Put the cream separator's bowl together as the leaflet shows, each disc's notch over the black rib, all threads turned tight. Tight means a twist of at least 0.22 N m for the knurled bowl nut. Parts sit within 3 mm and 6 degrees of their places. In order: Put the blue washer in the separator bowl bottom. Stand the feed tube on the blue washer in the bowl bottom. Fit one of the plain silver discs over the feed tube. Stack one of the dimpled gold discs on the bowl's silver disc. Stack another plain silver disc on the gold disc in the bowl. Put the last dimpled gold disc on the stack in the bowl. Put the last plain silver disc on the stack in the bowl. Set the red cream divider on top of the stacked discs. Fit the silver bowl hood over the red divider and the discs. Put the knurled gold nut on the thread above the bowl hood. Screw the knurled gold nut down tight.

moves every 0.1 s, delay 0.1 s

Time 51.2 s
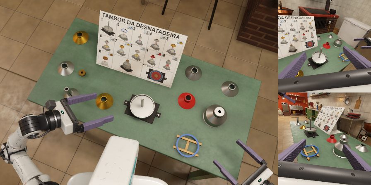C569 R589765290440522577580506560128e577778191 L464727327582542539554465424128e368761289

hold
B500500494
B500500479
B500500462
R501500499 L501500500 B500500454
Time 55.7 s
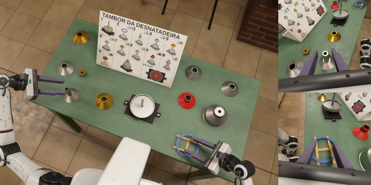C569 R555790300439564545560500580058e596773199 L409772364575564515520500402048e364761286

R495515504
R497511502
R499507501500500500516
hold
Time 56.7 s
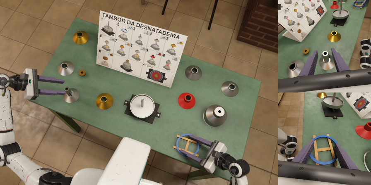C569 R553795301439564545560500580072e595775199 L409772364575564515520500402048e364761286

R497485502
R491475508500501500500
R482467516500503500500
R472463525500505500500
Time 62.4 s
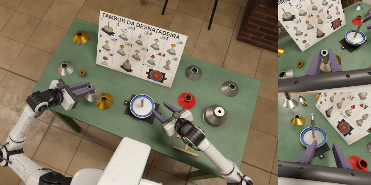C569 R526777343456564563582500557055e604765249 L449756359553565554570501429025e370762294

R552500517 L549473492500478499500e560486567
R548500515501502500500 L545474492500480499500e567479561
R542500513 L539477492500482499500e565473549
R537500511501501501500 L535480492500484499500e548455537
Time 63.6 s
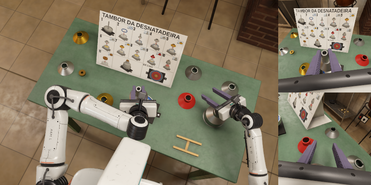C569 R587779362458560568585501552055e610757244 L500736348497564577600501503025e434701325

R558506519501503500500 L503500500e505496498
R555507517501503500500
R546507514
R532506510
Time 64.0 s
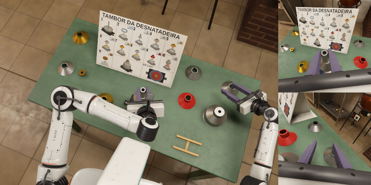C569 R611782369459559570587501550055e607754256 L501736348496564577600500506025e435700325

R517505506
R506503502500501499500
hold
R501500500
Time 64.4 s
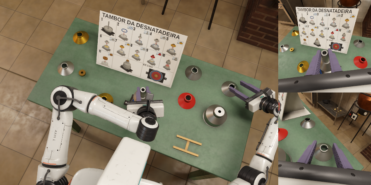C569 R617784371459559570587501550055e606752260 L501736348496564577600500506025e435700325

hold
hold
L500503499
L500506499e500497499
L500509499e499494498
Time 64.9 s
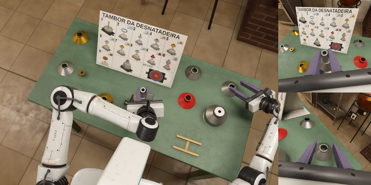C569 R617783371460559570587500549055e606752260 L501737348496564577600500506025e435700325

L500512500499500500500e499495498
L500519500e499497499
L500524500e500497499
L500530500e501495498
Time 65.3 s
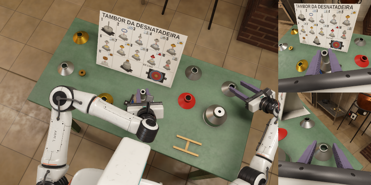C569 R617783371460559570587500549055e606752260 L501744348495565576600500506025e435698324

R500501500 L501534499e504492496
R498505503 L500536499e507495497
R497510506 L500535500e507505501
R496515508 L500531500
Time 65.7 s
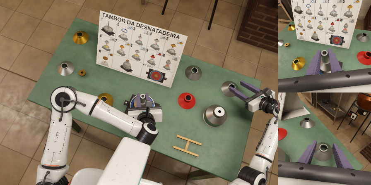C569 R617785372460559570587500549055e605752261 L501759348495564577600500506025e437697323

R496517508 L500525500
R498513505 L500517499
R499508502 L500510499
hold
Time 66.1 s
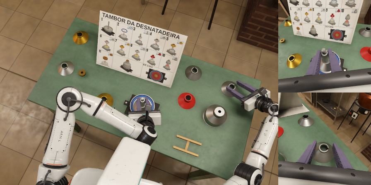C569 R615791375460559570587500549055e603754264 L501768348496565576600500506025e439702325

hold
R500500500500500500460 L500502500500500500523
R500500500500500500460
R500500500500500500460
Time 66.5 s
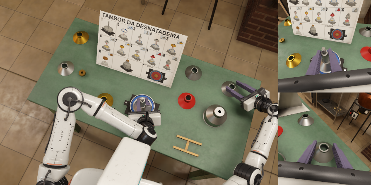C569 R615791375460559570587500549052e603754264 L501769348496564576600500506025e439702325

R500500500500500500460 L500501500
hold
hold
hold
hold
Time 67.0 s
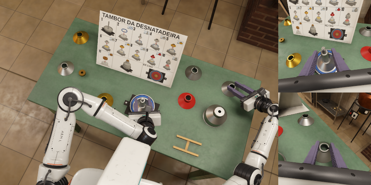C569 R615791375460559570587500549036e603754263 L501769348496564576600500506048e439702325

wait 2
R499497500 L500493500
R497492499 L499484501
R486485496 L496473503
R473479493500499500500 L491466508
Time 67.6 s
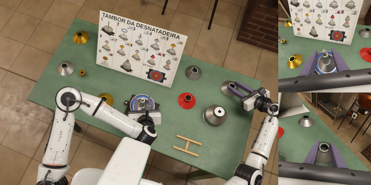C569 R613788374460559570587500549036e604754261 L501762348496564576600500506048e437699324

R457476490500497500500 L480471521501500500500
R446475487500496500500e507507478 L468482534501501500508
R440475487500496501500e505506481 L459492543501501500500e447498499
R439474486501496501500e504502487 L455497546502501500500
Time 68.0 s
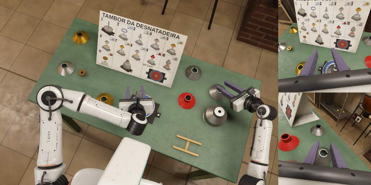C569 R592777369458559569585500552021e608757251 L488754362496564577600500505048e419695324

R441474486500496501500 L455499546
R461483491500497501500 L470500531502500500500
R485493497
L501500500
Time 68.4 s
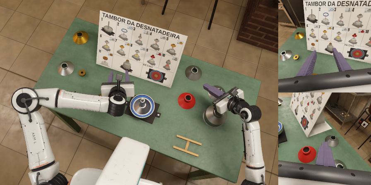C569 R575770365456559568584500555000e608756249 L475753375497562578600500504056e404698322

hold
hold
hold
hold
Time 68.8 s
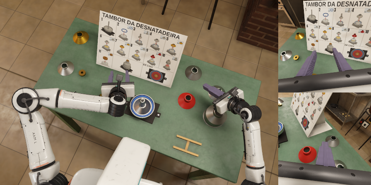C569 R575770365455559567583500555000e608756249 L476753374497562579600500504056e404698322

R508503500500499500540 L495500507
R519508500500497500540 L487500516
R535515501500494500540 L477500529501501500500
R547520502500492500540 L468500540502501500500
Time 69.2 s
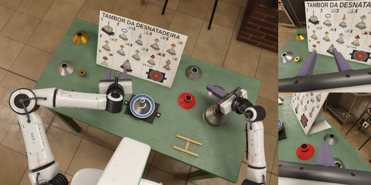C569 R583774365452559565581500559000e608756250 L470753381497561579600500504056e399700321

R546521502500493500540 L463500547502501500500e470508490
R537521501500494499535 L461499549502501500500
R522517500 L461498549502501500500
R509511500 L460500549502501500500
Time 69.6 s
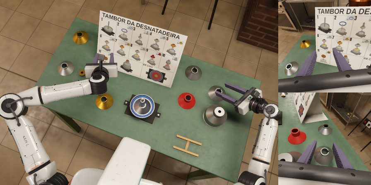C569 R599782366446558561575500566056e606755257 L454753402498559580600500503056e387704317

R502506500 L460500549502501500500
R501503500500500500500 L461499549502501500500e492507497
L462500549502501500500e497504499
L461502549502501500500
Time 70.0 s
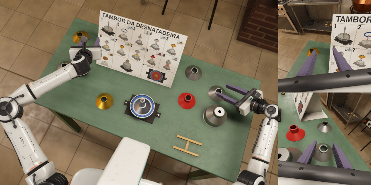C569 R600784366446558561575500566056e606755257 L437753424499558582600500501056e384707316

L461512549502501500500
L463524548503501500500
R500500500 L467537543
L474545535502501500500
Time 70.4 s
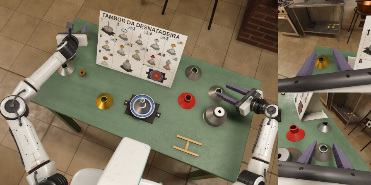C569 R600783366446559561575500566056e606755257 L420763444500556583600500500056e388716321

L485547521
L495544509
L500533503
L502521501
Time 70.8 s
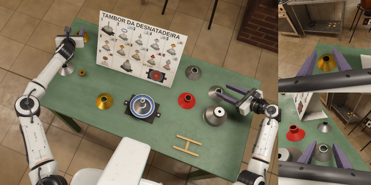C569 R600783366446559561575500566056e606755257 L415781450501555584600500499056e393726324

L501510500e503501500
hold
hold
hold
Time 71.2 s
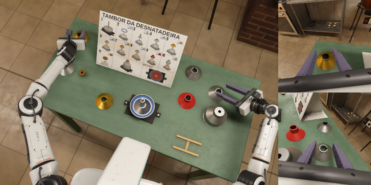C569 R600783366446558561575500566056e606755257 L416783450501554584600500499056e394726324

R498505502 L501501500
R496510504
R495515505
R496516506
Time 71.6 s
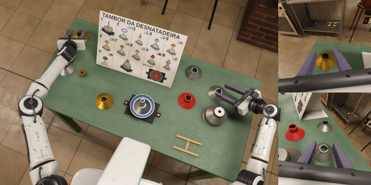C569 R598787367446558561575500566056e605757258 L416783450501554584600500499056e394726324

R497513504
R499508501500500500460
R500504500500500500460
R500501500500500500460
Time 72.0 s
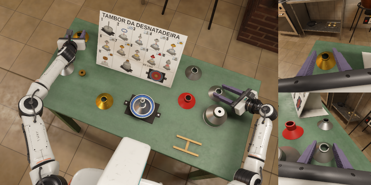C569 R597791368446558561575500567056e603758259 L416783450501554584600500499056e394726324

hold
hold
R500500500500500500463
hold
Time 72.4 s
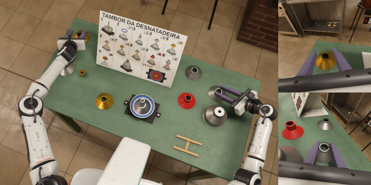C569 R597791368446558561575500567036e603758259 L416783450501554584600500499056e394726324

R500496500
R497491500500501500500
R488484498
R476478495500502500500
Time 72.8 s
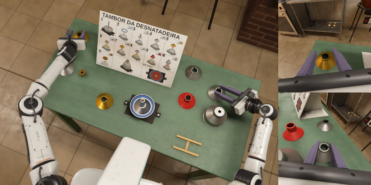C569 R595787368447559561575500566036e605758257 L416783450501554584600500499056e394726324

R461473491500504500500
R450471489500505500500
R444471487500505501500e506500484
R442471487500504501500e503499492
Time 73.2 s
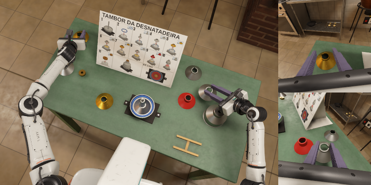C569 R576776364452559565580499560036e608758248 L416783450501554584600500499056e394726324

R442470488500504501500e501497500
R442470488500505501500e499497508
R442470488500505501500e495498517
R443471487500505501500e491499524
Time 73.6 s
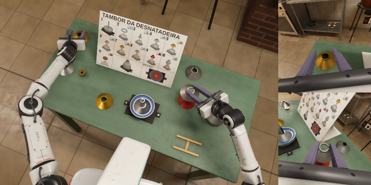C569 R551763358457559569585499553036e608757251 L416784450501554584600500499056e394727324

R443471488500505501500
R443472488500505501500
R443475488499505501500 L500500500
R444479488499505500500
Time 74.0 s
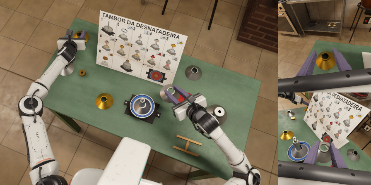C569 R526751353462559572589500546036e600755267 L416783450500554584600500499056e394726324

R445487488500505500500
R449497488500505501500
R460509491500504501500
R473519494500502500500
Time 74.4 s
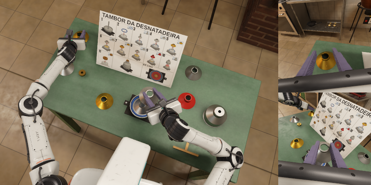C569 R505749348468559574592500540036e585754283 L416783450501554584600500499056e394726324

R487527497500501500500
R496529499
R500524500
R500515500
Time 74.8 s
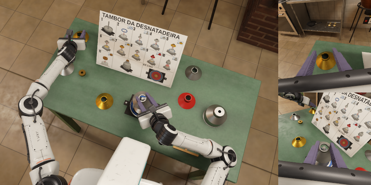C569 R501760348469559575592500539036e584760280 L416783450501554584600500499056e394726324

R500507499
hold
R500500500
hold
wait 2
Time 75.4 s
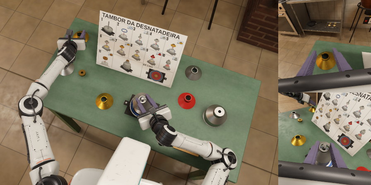C569 R501762348469559575592500539036e584761279 L416783450501554584600500499056e394726324

R500504500500497500500
R500508500500495500500
R501515500500496500500
R500521499
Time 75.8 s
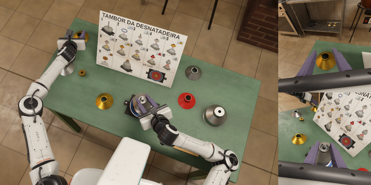C569 R501766347465559573590500543036e586763276 L416783450501554584600500499056e394726324

R500520500
R500516500 L500501500
R500513500 L500505503
R500512500 L500509506
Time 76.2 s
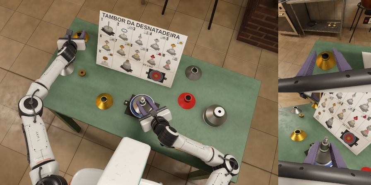C569 R501773347465559573590500544036e587767273 L416784450501554584600500499056e395727324

R500512500 L500514508
R500511500 L499517507
R500509500 L499514505
R500506500 L499509502
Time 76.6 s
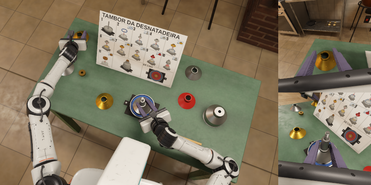C569 R501778348465559573590500543036e587769270 L416791453501555584600500499056e401732326

R500503500
L500501500
hold
R500500500500500500520 L500501500500500500460
L500501500500500500460
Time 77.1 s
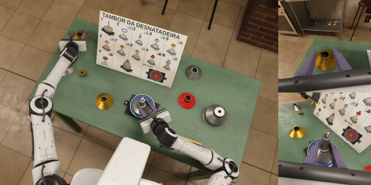C569 R501779348465559573590500543036e587769270 L415791453501554584600500499056e401733326

L500500500500500500460
L500499500500500500460
L500501500500500500490
R500500500 L500501500500500500490
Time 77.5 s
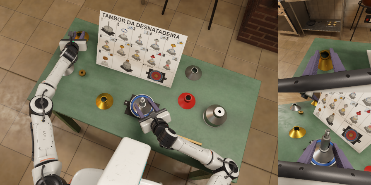C569 R501779347465559573590500543056e587769270 L415791453501554584600500499036e401733326

L500501500500500500490
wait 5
R501494499 L500495497499501500500
R502487496 L500487492499504500500
R506481487 L500474480500509500500
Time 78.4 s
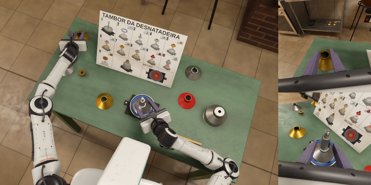C569 R501777347465559573590500543056e588768270 L416790452502555584600500498036e398731325

R511479479 L501465467500514499500
R518484481500499500500 L503459454500519499500
R523493490500498500500 L507456446500524500500
R531500509500497500500 L514455445500526500500
